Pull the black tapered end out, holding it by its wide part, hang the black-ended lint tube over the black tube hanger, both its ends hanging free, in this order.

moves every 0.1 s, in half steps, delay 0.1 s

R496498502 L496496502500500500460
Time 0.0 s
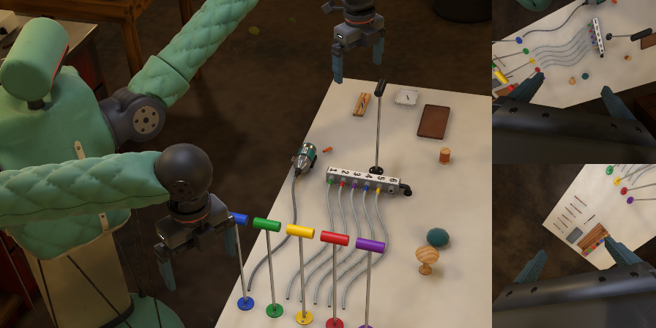C540 R464725439500600500582500557110e338690451 L550725584500600500582500557110e497702695

L492506506500504500460e500496496
L484522516500508500460e488492508
L478540526500512500460e492512522
L472552536500516500465e504546534
L468568542500520500500e506560540
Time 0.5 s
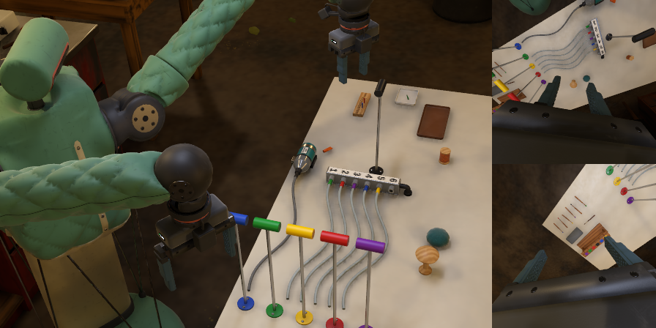C540 R464725439500600500582500557110e338690451 L546734589500600500587500549035e494706702

L466576546500522500500e484534544
R498496500 L465580548500522500500e474526546
L461578548500520500500e478538546
L461578548502520500500e480540542
L463578548502520500500e474528540
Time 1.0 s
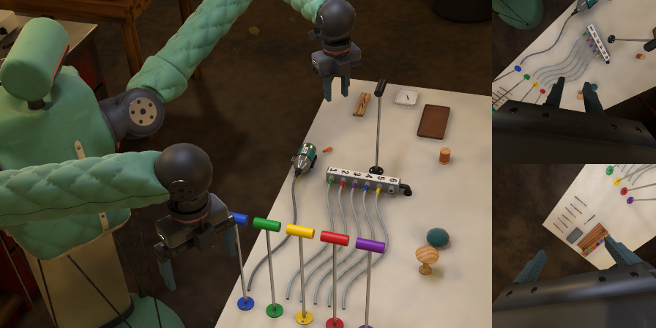C540 R464725439500600500582500557110e338690451 L537757602500600500595500531035e486717717

L465580548500520500500e468520538
L465580548500522500500e464514536
L465578548500522500500
L463580548500520500500
L465578548500520500500
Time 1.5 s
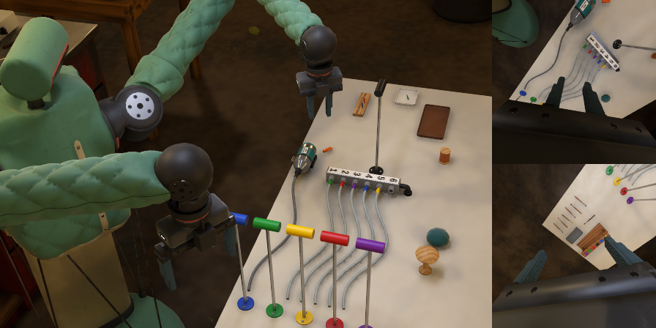C540 R464725439500600500582500557110e339690451 L528778614500600499599500513035e475719727

L465578548502520500500
R496498500 L465582548502520498500
L466580546500520498500
L466582544500522500500
L466586542500522500500
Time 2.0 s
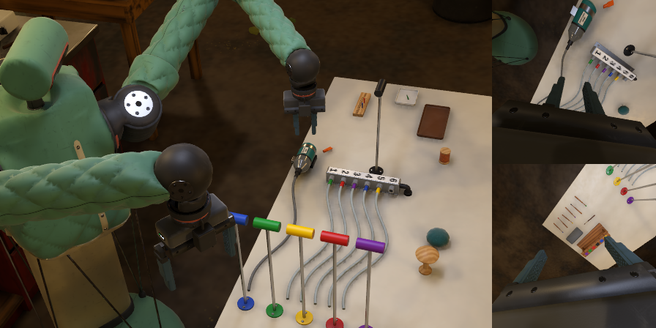C540 R464725439500600500582500557110e339690451 L519803628500600500600500491035e460720736

L470588538500520500500
L476588534500520500500e504512502
L480582524500520500500e516516498
L486572516500520500500e526514492
L492556508502518500500e532514492
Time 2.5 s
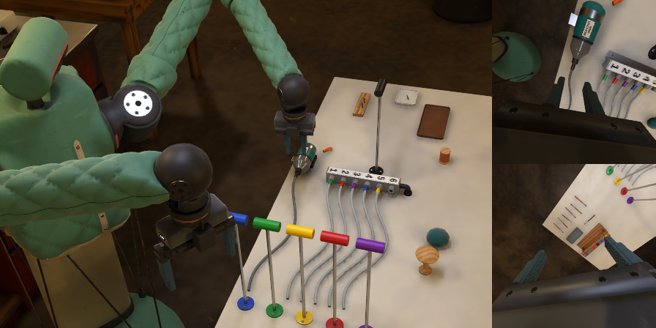C540 R464725439500600500582500557110e339690451 L513827635500600500596500472035e458721738

L496540502502514498500
L498522500500510498500
hold
L496498502500500500500
hold
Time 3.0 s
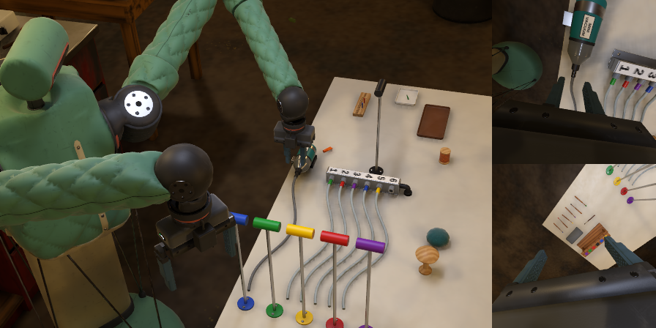C540 R464725439500600500582500557110e339690451 L513834636500600500594500465035e461723737

hold
hold
L498496500
L496494500
L496494500
hold
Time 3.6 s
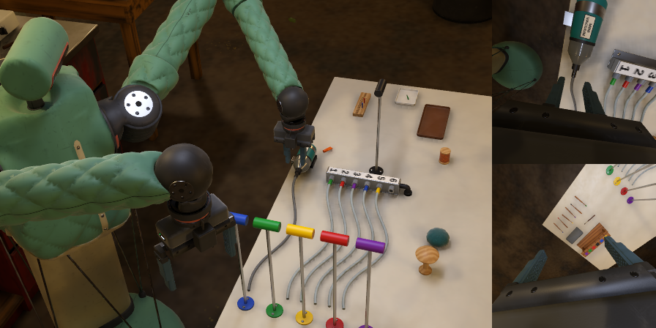C540 R464725439500600500582500557110e339690451 L513833636500600500594500465035e461722737

hold
L498500500500500500495
L498512500
L498528500
L498540498
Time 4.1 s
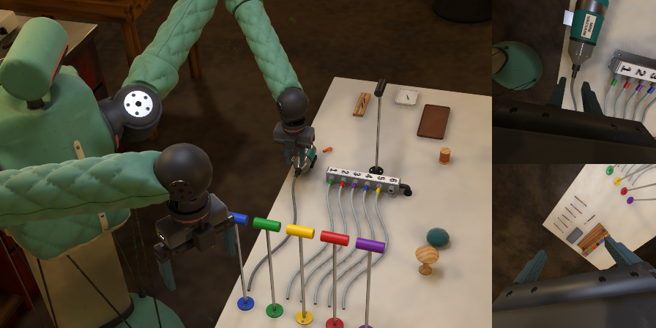C540 R464725439500600500582500557110e339690451 L513837635500600500594500465030e463723736

L498546500
L498542500
L498532500
L498518500e522516494
L498508502e514516498
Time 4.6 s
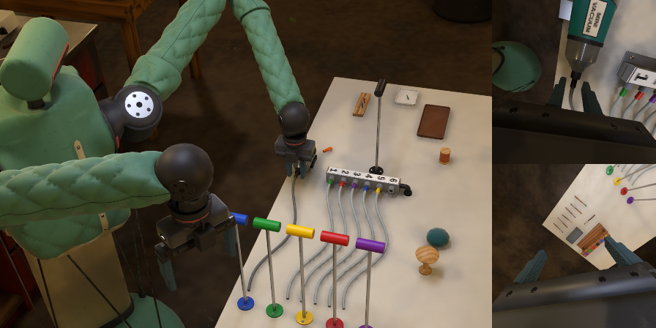C540 R464725439500600500582500557110e339690451 L513847635500600500594500465030e469726734

hold
L498498500
L498496500500500500470
hold
hold
hold
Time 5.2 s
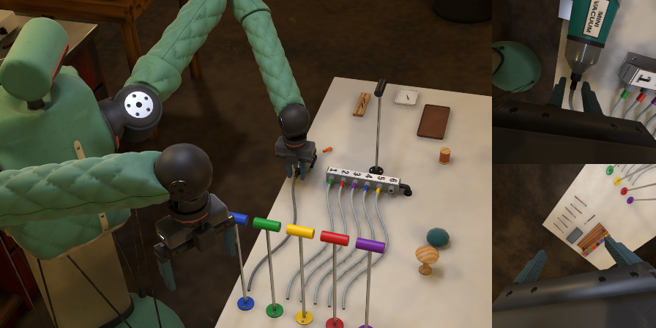C540 R464725439500600500582500557110e339690451 L513848635500600500594500465018e469726734

hold
hold
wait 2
L496498496
L494498492498502498500
L492498486498502498500
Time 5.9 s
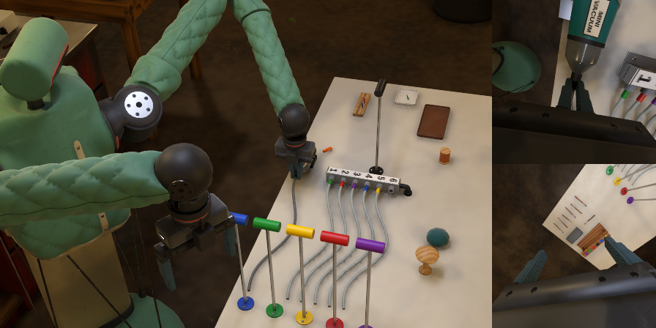C540 R464725439500600500582500557110e339690451 L513848635501600500593500464010e469726734

L490498478
R496498498 L486496472
L488498474
L488504480
R496496504 L490510484
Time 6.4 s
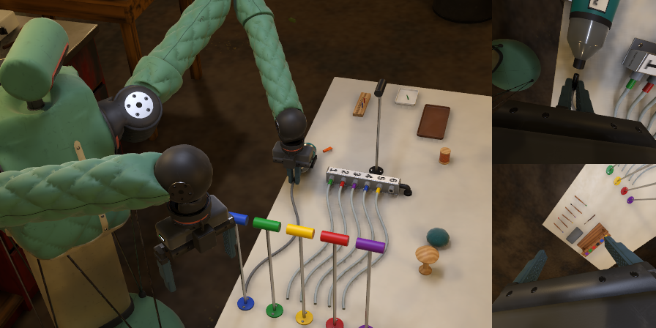C540 R464725438500600500582500557110e339690451 L511849629501600500593499464010e474729732

L492516488
L494520492
L496518496
L498512500
hold
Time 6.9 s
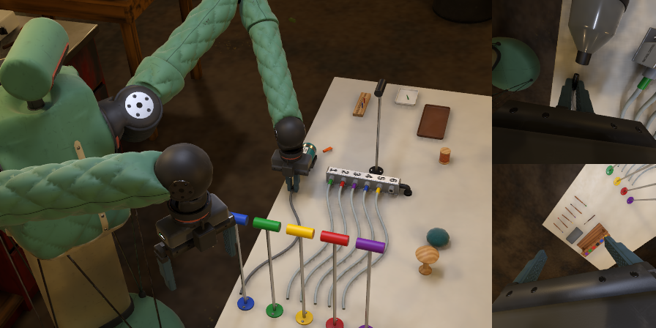C540 R464725439500600500582500557110e339690451 L510854627501600500593499464010e478731730

R496496502
hold
hold
L498498500500500500525
hold
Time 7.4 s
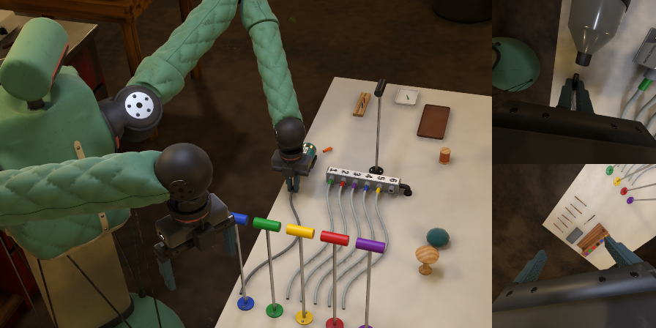C540 R464725439500600500582500557110e339690451 L510854627501600500593499464010e478731730

R496498500
hold
L496492502
L496476500
L498458498500502500500e492502506
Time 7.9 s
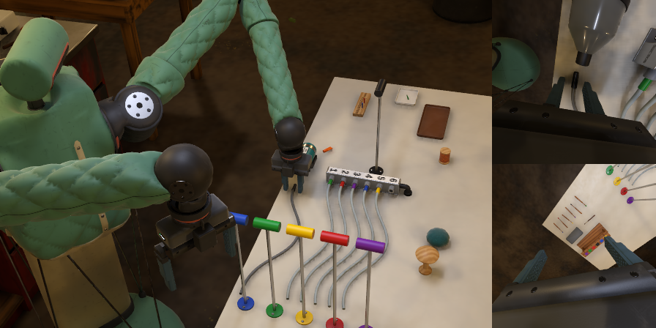C540 R464725439500600500582500557110e339690451 L510852627501600500593499464035e477730730

L498442488500506500500e494504504
L498434468500506500500e508510498
L495450438500506500500e546532478
L495470408500506500500e584556457
L497490396500506500500e603572437
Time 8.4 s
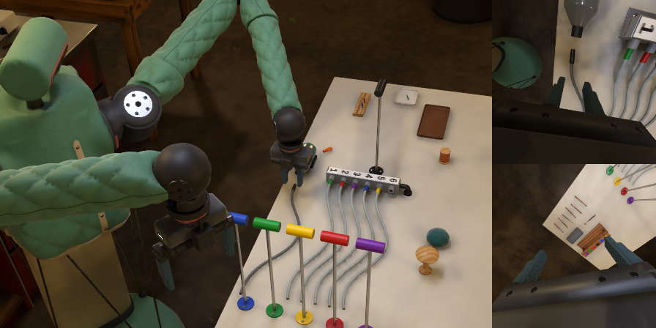C540 R464725439500600500582500557110e339690450 L509839614501600500591499459035e483735728

R498498500 L495500390500506500500e607582431
L493502390500506500500
L493500394500506500500
L493500404500506500500
R494496502 L493502418500506500500
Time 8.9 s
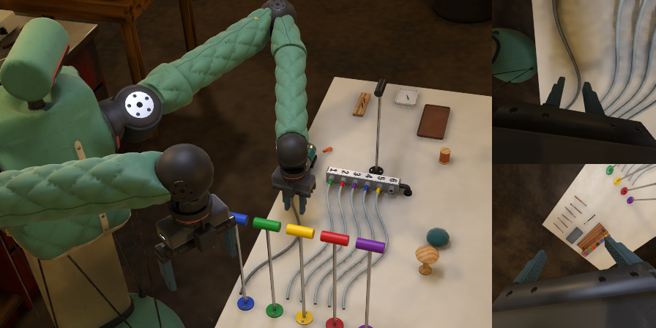C540 R464725439500600500582500557110e339690451 L509840588500600500589500455035e504752713

L495500438498506500500
L496500456498504500500
L496498478
hold
hold
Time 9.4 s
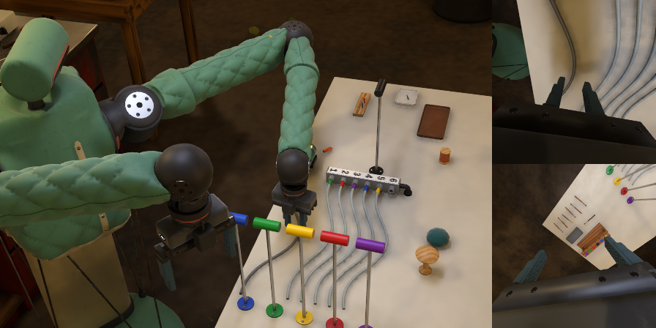C540 R464725439500600500582500557110e338690451 L509841575500600500587500451035e515765700

hold
L498512500500502500495
L498528500
L498540502500504498500
L498544502500506498500
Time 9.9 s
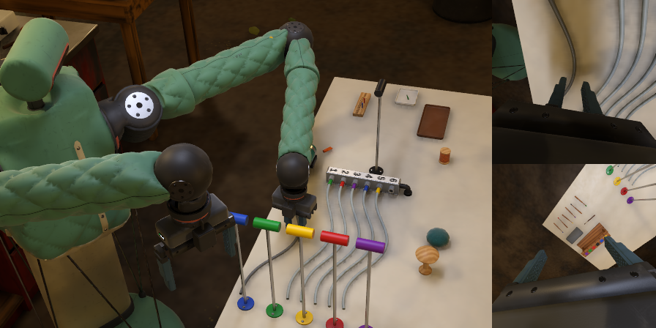C540 R464725439500600500582500557110e339690451 L509845575500600500587500450030e516765699

L496538502500506500500
L496528502500504500500
L498514502
L498506500500502498500
L498500500
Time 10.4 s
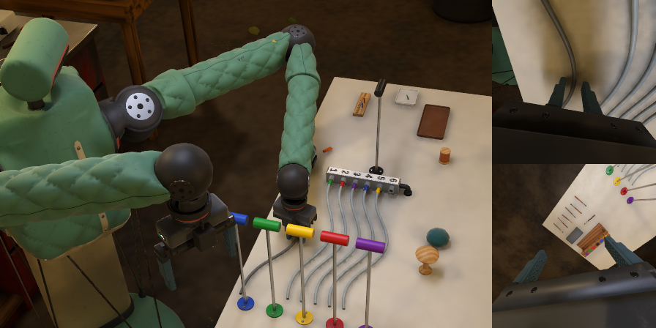C540 R464725439500600500582500557110e338690451 L509854575500600500585500447030e517768698

L498498502500502500500
L498496502500500500470
L498496500500500500500
hold
hold
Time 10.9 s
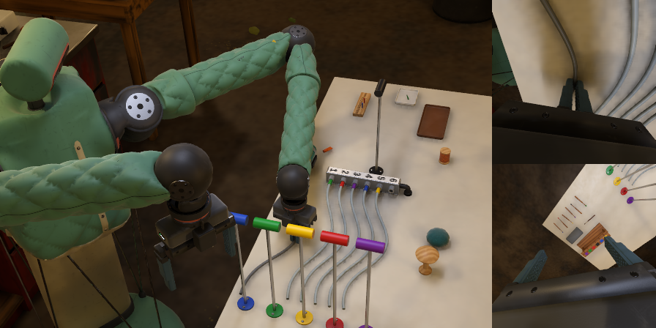C540 R464725439500600500582500557110e338690451 L509854575500600500584500446007e517768698

hold
hold
L500484502
L500468504
L500454504
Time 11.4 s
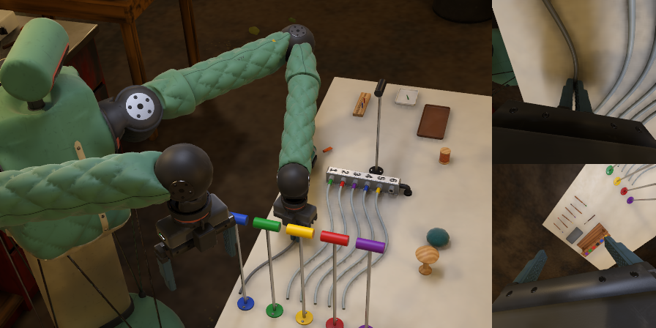C540 R464725439500600500582500557110e338690451 L509851576500600500584500446007e516766698

L502444504
L502434506
L504422508
L506412510
L506404508500498500500
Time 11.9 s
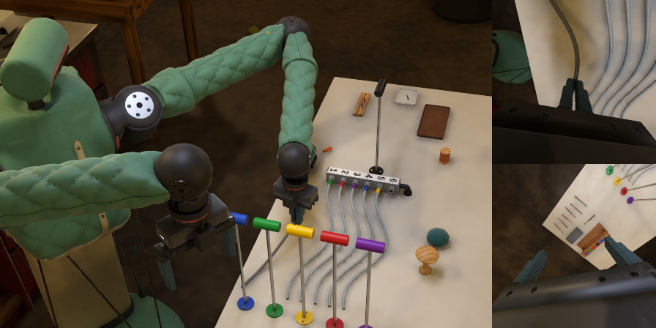C540 R464725439500600500582500557110e338690451 L511832577500600500584500446007e513761703

L506402508500492500500
L506402508500484500500e498502504
L506404510500474500500e500508500
L508406512500468500500
L512406516502464500500
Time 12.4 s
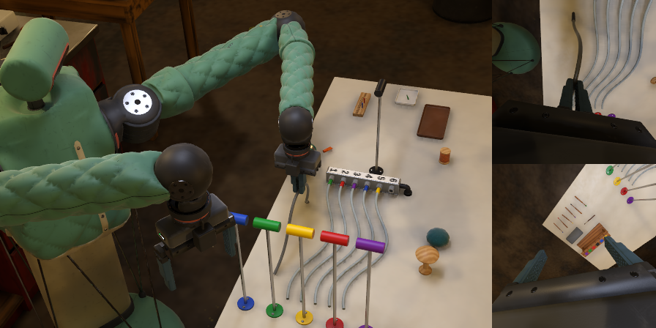C540 R464725439500600500582500557110e339690451 L513806580500600500593499463007e510759706

L516406520502464500500
L520410524500466500500
L526412530500464500500
L532418538500464500500
L538424542500466500500
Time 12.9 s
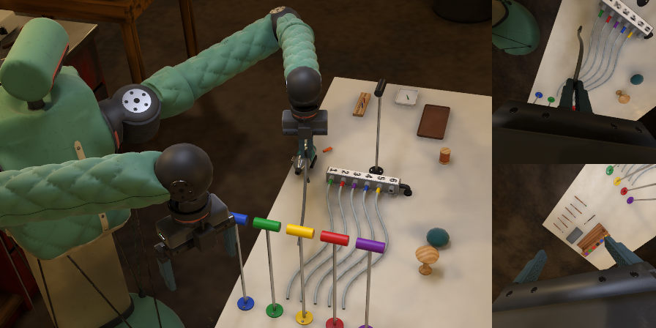C540 R464725439500600500582500557110e338690451 L520783588500600500600500496007e507757710

L545434548500466500500
L551440553500464500500e484494518
L553450557500464498500e482494518
L557458561502464498500e474478526
L561468565502464500500e462446528
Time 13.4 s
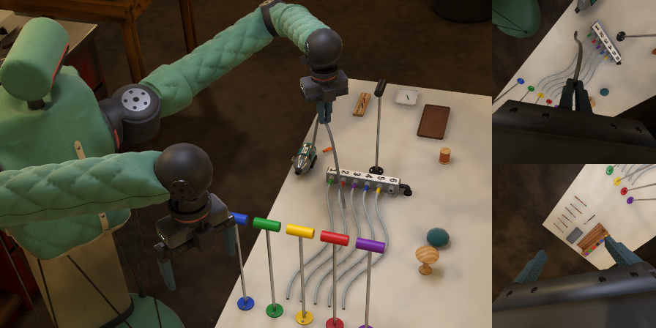C540 R464725439500600500582500557110e338690451 L533769601500600500597500526007e502754716

L563474567500464500500e446414533
L563482567500466498500e448418527
L561486565500466498500e466452516
L565492567500464498500
L567498567500464498500
